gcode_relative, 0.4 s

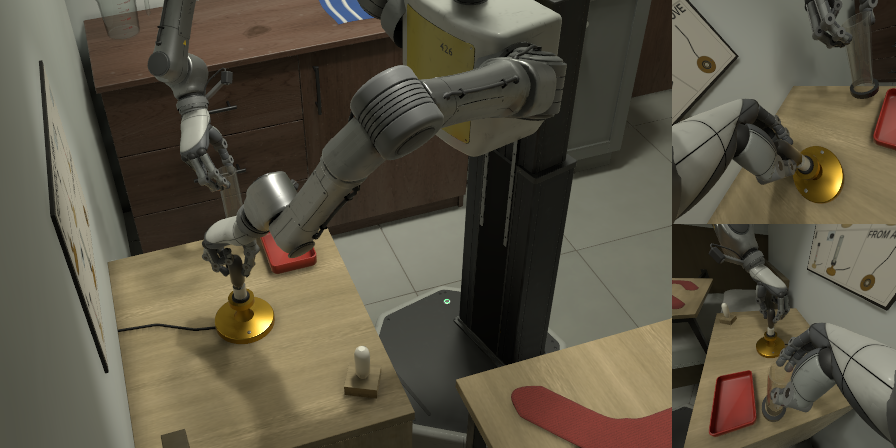R 522 -187 188, -33 34 -88, 73 68 0, 34, tips 14 25 134, 26 75 135, 7 75 135, -11 46 61. L 610 37 149, -1 -1 -100, -67 75 0, 21, tips 15 -30 134, 26 -67 135, 6 -67 134, -11 -46 61. Base. Camera 984 1162 1228, -36 -68 -64, -86 50 -5

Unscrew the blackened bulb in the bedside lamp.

T1 G91 G1 X-0.3 Y-0.7 Z0.0 A0.0 B0.0 C0.0 S19.7
T2 G91 G1 X1.5 Y0.8 Z0.7 A0.3 B-0.4 C46.9 S6.2
T2 M100 (thumb) -0.3 1.7 0.8
T2 M100 (middle) 1.0 -0.5 0.7
T2 M100 (ring) 0.0 -1.3 -0.9
